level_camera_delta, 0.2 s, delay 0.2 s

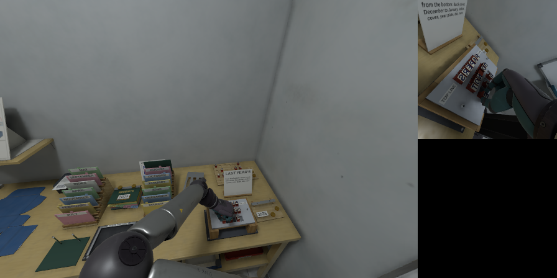R 73 676 354, 3 98 -18, 99 0 14, 2, tips 15 35 124, 16 59 125, 7 45 63, -11 42 56, -22 42 51. Base. Camera 785, 0 54 84, 100 0 0

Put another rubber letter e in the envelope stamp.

R500505500500500500498t501512496i502488495m500500500r500500500l501499500 B500500500
